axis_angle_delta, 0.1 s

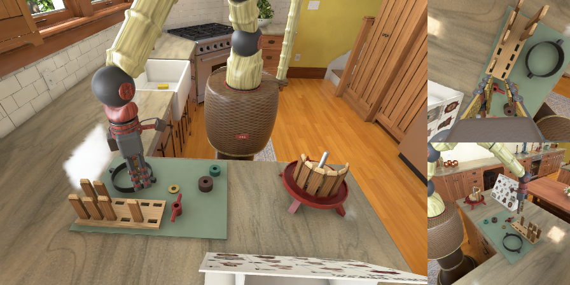R 610 -338 188, 0 0 -100, -91 -42 0, 28. Base. Camera 1028 -127 653, -79 -1 -62, -2 100 1

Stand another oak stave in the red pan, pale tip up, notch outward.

position: 1.4 -6.1 -1.1; rotation: -0.01 -0.01 -1.00 20.3
base: 0.0 0.0 0.0
